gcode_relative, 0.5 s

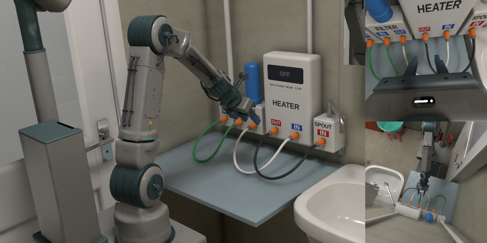R 617 86 1014, 68 0 -74, 0 -100 -1, 44. Camera -555 -928 1558, 61 72 -33, 74 -67 -10

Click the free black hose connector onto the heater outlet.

G91 G1 X-2.2 Y0.2 Z0.8
